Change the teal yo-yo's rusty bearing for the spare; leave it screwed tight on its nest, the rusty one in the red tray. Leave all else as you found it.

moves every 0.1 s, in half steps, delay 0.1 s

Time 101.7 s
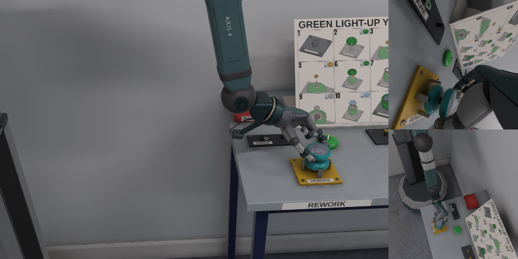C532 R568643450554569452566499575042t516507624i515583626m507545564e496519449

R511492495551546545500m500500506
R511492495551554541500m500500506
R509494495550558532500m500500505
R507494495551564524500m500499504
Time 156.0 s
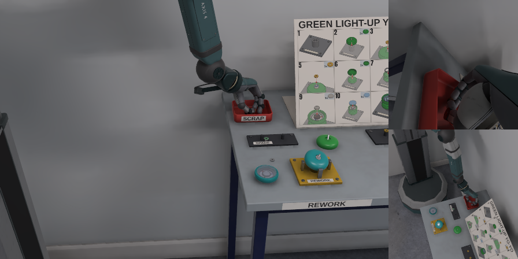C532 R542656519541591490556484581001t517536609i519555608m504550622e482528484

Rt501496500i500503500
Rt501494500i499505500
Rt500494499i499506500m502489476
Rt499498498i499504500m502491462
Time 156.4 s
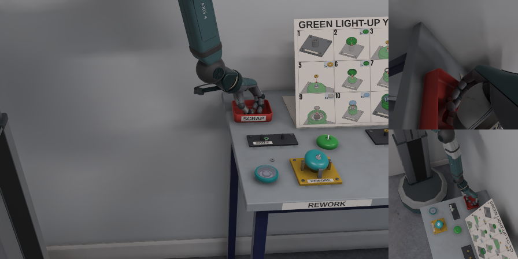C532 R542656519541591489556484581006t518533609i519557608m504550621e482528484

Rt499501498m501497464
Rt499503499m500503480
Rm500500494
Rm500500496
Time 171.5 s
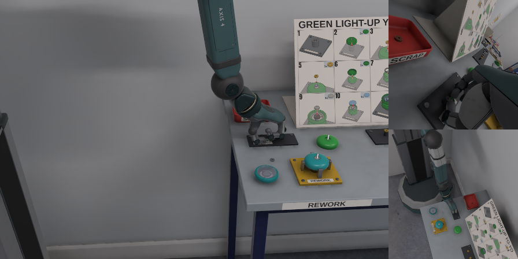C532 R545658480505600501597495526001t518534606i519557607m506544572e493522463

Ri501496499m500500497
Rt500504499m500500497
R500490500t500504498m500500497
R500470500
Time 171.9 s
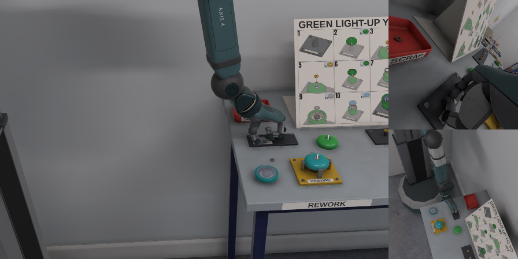C532 R545658480505600501597495526001t518534606i519557608m506544568e493522463

R500450498t500505498i500495498m500500497
R503434494500502500500
R512436483500506500500
R529454463500510500500m500501498
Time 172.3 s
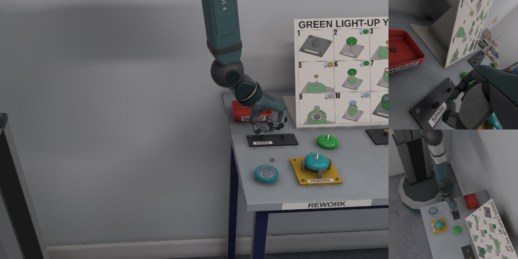C532 R545646479505600501597494525001t517534606i518556608m507544564e496508462

R541474447500512500500
R546490439500514500500
R548496435500514500500
R546500435500514500500
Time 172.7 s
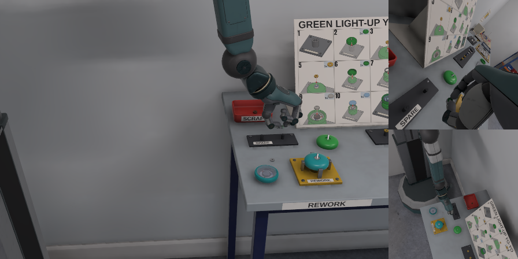C532 R554641468505600501599494515001t517534606i518556608m507545563e498506454

R546500435500514500500
R546500435500512500500
R544500441498510500500
R536500450500508500500t501504498i501496498
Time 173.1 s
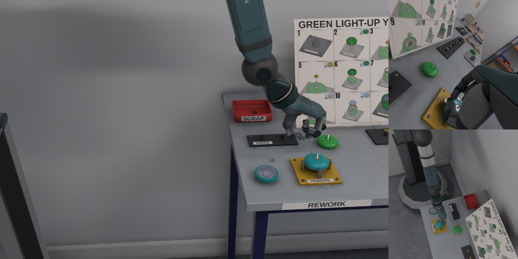C532 R564641454505600501600495505001t517534606i518556608m507545563e498510446

R523500464500506500500t501503499i501497499m500500501
R510498483t500502499m500499503
Rm500499504
hold
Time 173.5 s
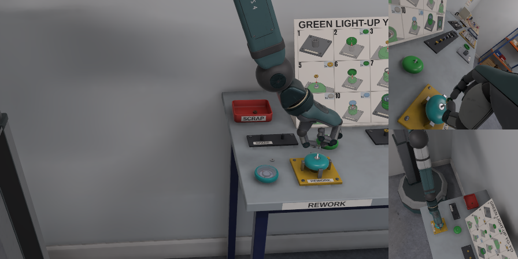C532 R569641448505600500600495502001t518534607i519556609m507544564e498511443

hold
R498502500
R496504501
R492508503
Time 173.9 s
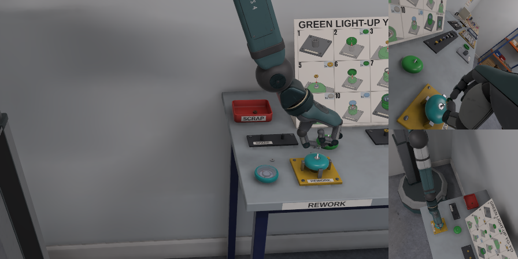C532 R568641448505600500600495502001t518534607i519556609m507544567e498511443

R492510503
R498510500
R506512497
R509512495500502500500
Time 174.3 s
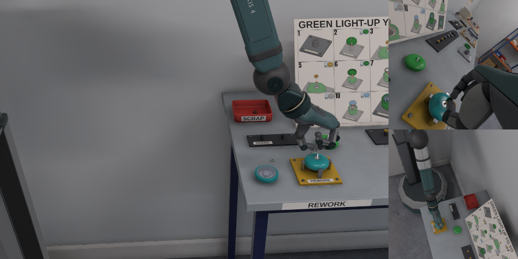C532 R568643449505600500600495502001t518534607i519556609m507544567e498513443

R507508495
R504506497
R504506499
hold
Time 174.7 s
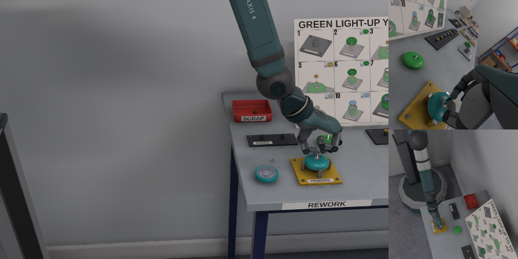C532 R569645448505600500600495501001t517534606i519556609m507544567e497516443

R500504500
hold
Rt501503499i500497498
hold
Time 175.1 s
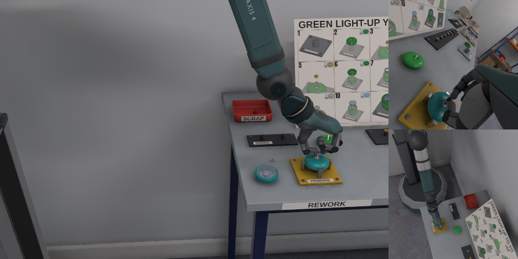C532 R569645448505600500600495501001t517534606i519556609m507544567e497516443

Rt501504498m500500499
Rt501506497i501495497
R500504500t502510495i502491495
R500506500t502514493i502488493m500501498
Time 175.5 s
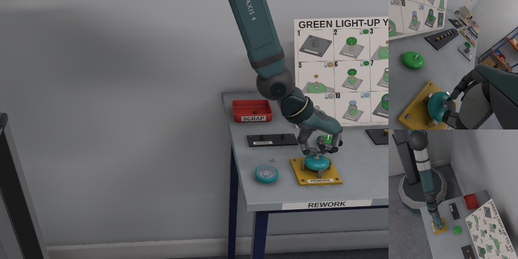C532 R569646448505600500600495501001t517534606i519556608m507544566e497516443

R500508500i502488492
Rm500501498
R500508500
Rm500500499
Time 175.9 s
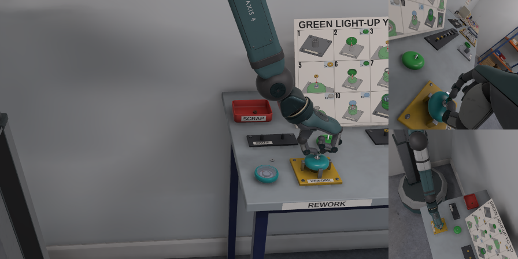C532 R569646448505600500600495501001t518534606i521556608m507545564e497517443

hold
hold
Rt503520488i501482487
R500508500t504525484i503478483
R500510500t504525483i503478482
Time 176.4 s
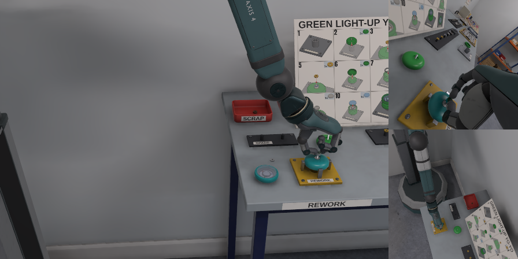C532 R569646448505600500600495501001t517534606i521556608m507545563e497517443

R500514498
R500516498t505525483
R500518498
R500520498
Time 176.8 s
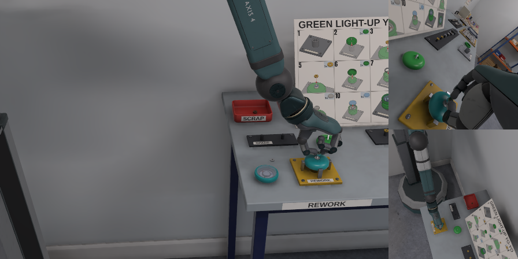C532 R569646448506600500600494501001t517534606i519556608m507545563e497517443

R500522498
hold
hold
hold
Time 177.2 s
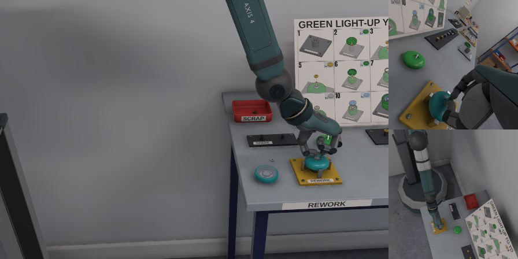C532 R569647448506600500600494501001t518534606i519556608m507545563e497518443

hold
hold
hold
hold
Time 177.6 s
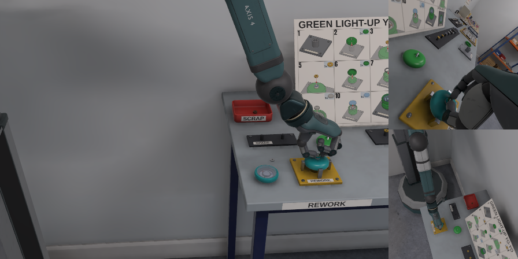C532 R569648448505600500600495501001t518534607i519556608m507545563e497519443

hold
hold
R500512500
R500514500
R500516500
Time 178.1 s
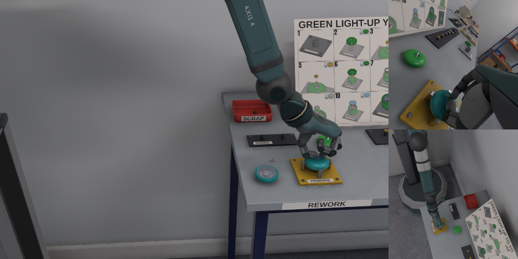C532 R569648448506600500600494501001t518534607i519556608m507545563e497519443

R500520500
R500522500
R500524500
hold
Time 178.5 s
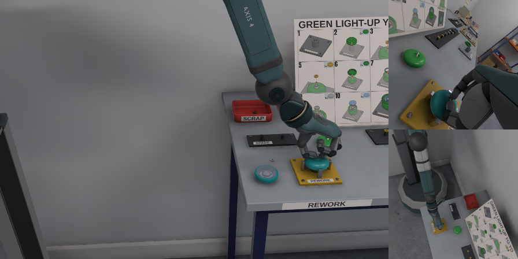C532 R569648448506600500600494501001t518534606i519556608m507545563e496520443

hold
hold
R500522500
R500526500
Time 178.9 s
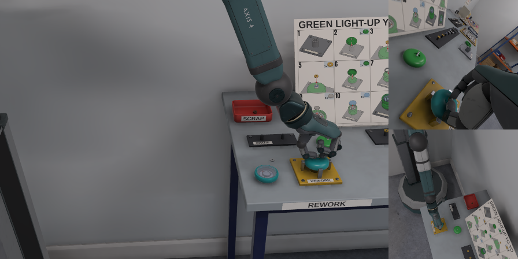C532 R569648448506600500600494501001t518534606i519556608m507545563e496520443

R500528500
R500530500
hold
hold
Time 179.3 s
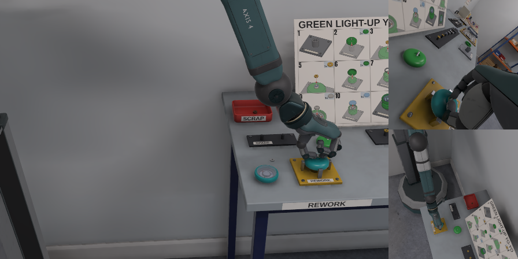C532 R569649448506600500600494501001t518535606i519556607m507545563e496521443

R502532500
R502536500
hold
hold
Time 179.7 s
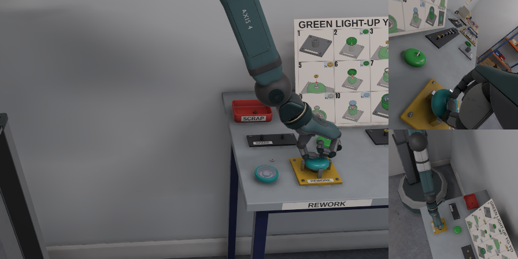C532 R569649448506600501600494501001t518534605i519557607m507545563e496521443

R502526500
R502518500
R502510500
R500504500
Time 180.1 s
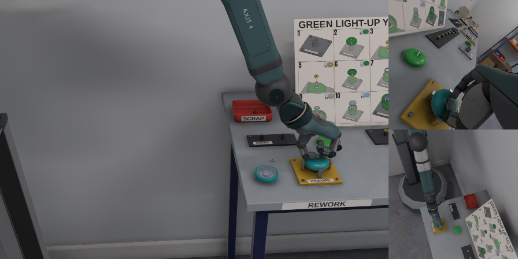C532 R569649448506600500600494501001t518535605i519557607m507545563e496521443

R500502500
hold
R502504500
hold
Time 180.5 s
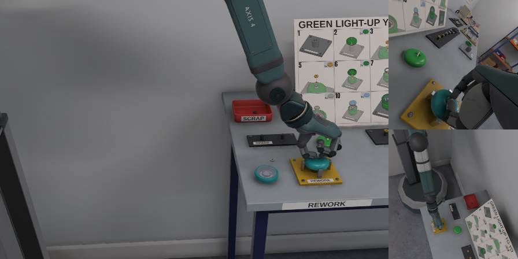C532 R569648448505600500600495501001t518535606i519556608m507545563e497520443

hold
Rt502521487i504481487
Rt501509496i502492496
Rt500499500i500501500
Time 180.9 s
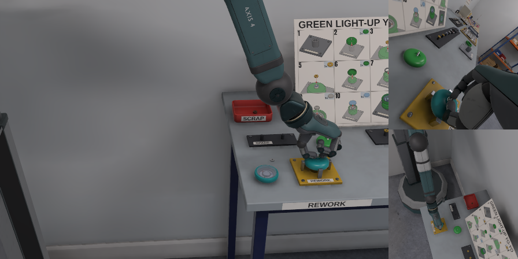C532 R569648448505600500600495501001t518535607i519556608m507545563e497520443

Rt500497500i499503500
Rt500494502i499505500
Rt500492502i499509500m500499504
Rt500495500i499506500m500500506
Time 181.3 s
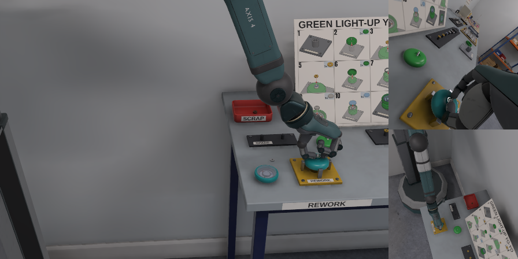C532 R569649448505600500600495501005t518531607i518559608m507545563e496520443

Rm500500506
R498502500t500500499m500500506
Rm500499505
Rt500501500
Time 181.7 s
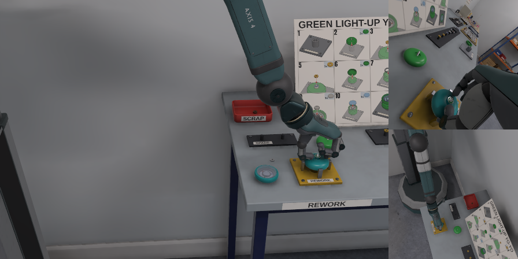C532 R569649448505600500600495501012t518527607i518564608m507544570e496520443

Rt500502500
hold
R500498500m500500501
R500488500
R500476502
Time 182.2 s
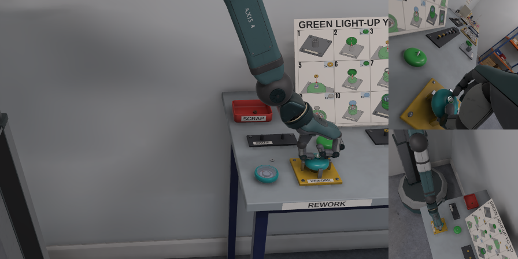C532 R569648448505600500600495501010t518529607i518565608m507543574e497519443

R502470502
R502472502
R500482502
R500494502500500500500
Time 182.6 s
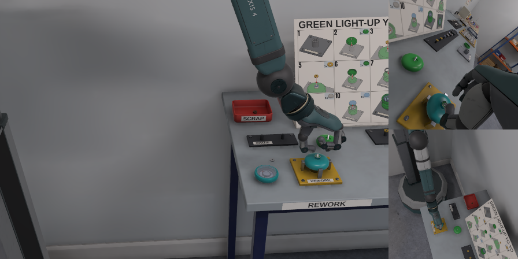C532 R569643448505600500600495501010t518529607i518565608m507543574e498514443

hold
R500500500
R498500500
R481500510500498500500
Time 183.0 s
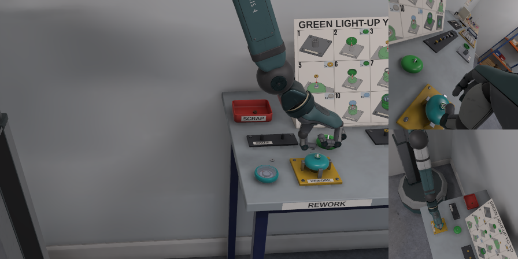C532 R569642448505600500600495501010t518529607i518565608m507543574e498513443

R459500523500494500500
R433500536500492500500
R418502544500490500500
R416514546500490500500
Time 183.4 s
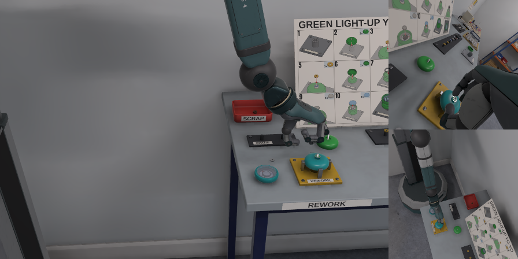C532 R556642455506600500600494507010t518529607i518565608m507543574e498507448

R424530541500490500500
R450546526500494502500
R484550512
R498534504
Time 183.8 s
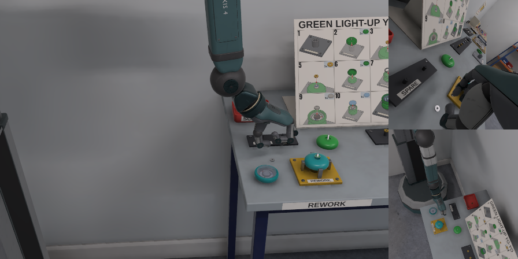C532 R545651461505600501599495512010t518529607i518565608m507543574e497514452

R500512500500500500500
hold
hold
R500514500
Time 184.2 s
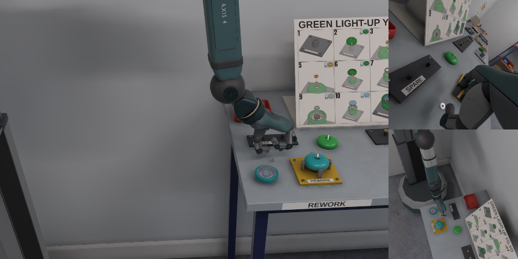C532 R545652461505600501599495512010t518529607i518565608m507543574e497515452

R502526500
R502526500
R500522500
R500520500
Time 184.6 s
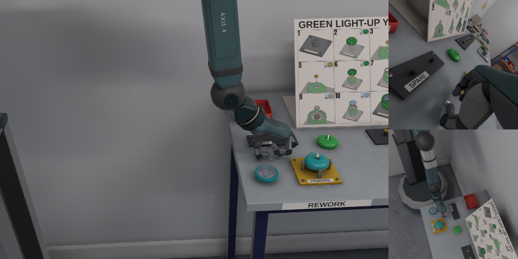C532 R545658461505600501599495512010t518529607i518565608m507543574e496521451

R500516498
R500508498
R500504500
hold
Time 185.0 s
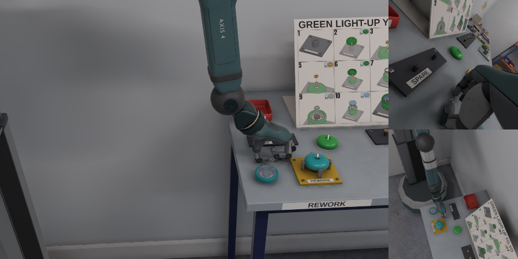C532 R546660461505600501599495512010t518529606i518565608m507543574e495523451

hold
Rt500504501i501495500
hold
Ri501495500
Rt500502500i500495500
Rt500502500i500495500
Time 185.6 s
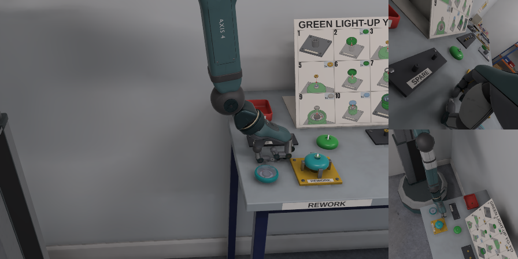C532 R546660461505600501599495512004t518533606i518560608m507543574e495523451

Rt500498500i500495500
Rt500496500i501495500
Rt500501500i500499499m500500499
Rt500504499i500499499m500500497
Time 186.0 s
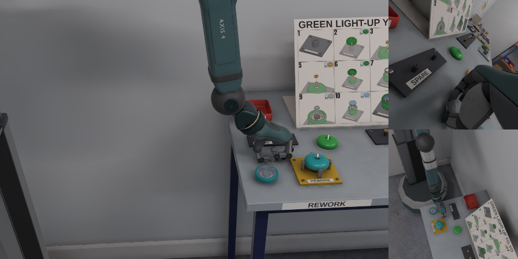C532 R546660461505600501599494512002t517532606i519554608m507543574e495523451

hold
Rt501504499i501497499m500500497
Rm500500497
Rm500500497
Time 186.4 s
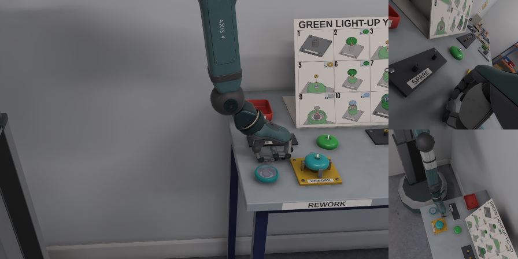C532 R546660461505600501599495512001t517534606i519556608m507543571e495523451

hold
Ri500496498m500500497
R498490500
R498466500
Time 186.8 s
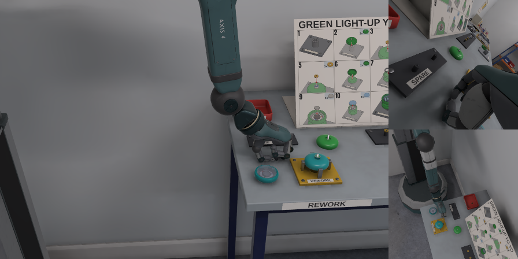C532 R545660461505600501599495512000t518534606i519556608m507544567e495523451

R504440499m500501498
R506422497
R522426487500504500500
R550452472500506502500
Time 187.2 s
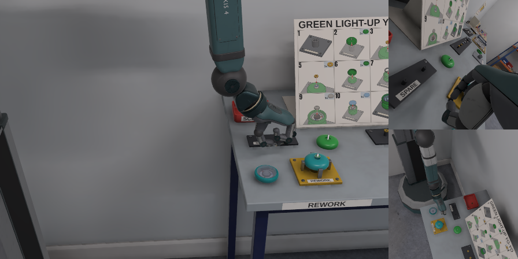C532 R548644460506600501599494511001t518534606i519556608m507544565e498507451

R571476462500508502500
R578492457500510500500
R572498458500508500500
R561500465500506500500
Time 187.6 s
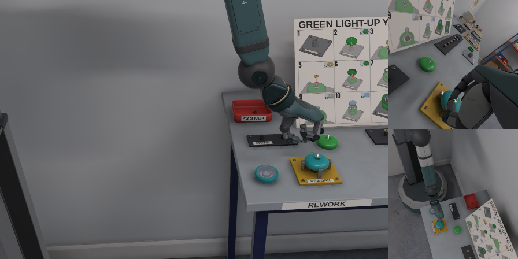C532 R563641451505600500600495504001t518534606i519556608m507545565e498509445

R541498477500504498500
R518500488500502498500
hold
hold
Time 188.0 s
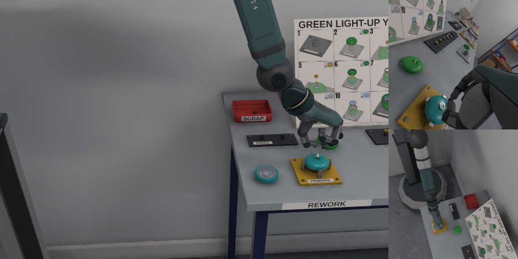C532 R569641448505600500600495502001t518534606i519556608m507545565e498511443

hold
R498502500
R496506503
R489510505
R489514505
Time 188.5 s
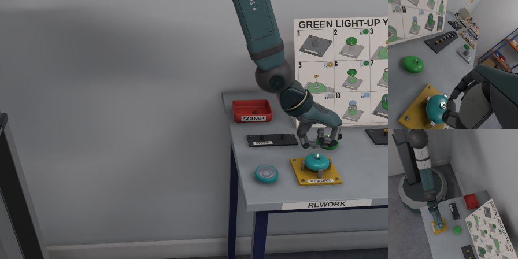C532 R568642449506600500600494502001t518534606i519556608m507545565e498512443

R496514501
R506512497
R509510495
R506508497
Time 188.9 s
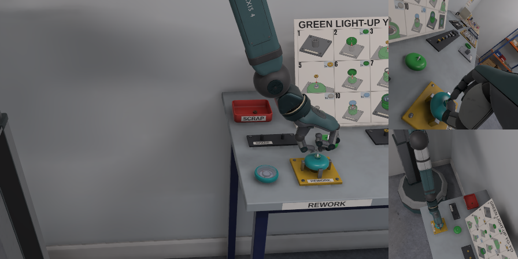C532 R568645449505600500600495502001t518534606i519556608m507545565e497515443

R504506497
R504504497
R502506498
R502506500
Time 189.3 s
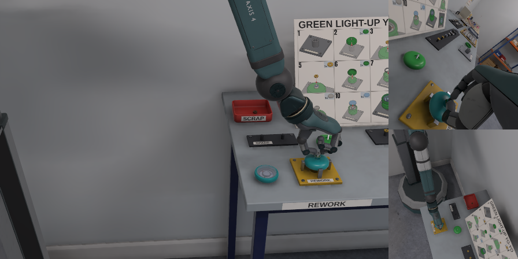C532 R569646448505600500600495502001t518534606i519556608m507545565e497517443

hold
hold
hold
R498502500
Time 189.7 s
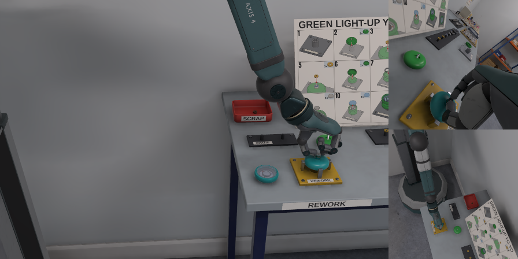C532 R569647448505600500600495502001t518534606i519556608m507545565e497518443

hold
R500504500
hold
R500502498
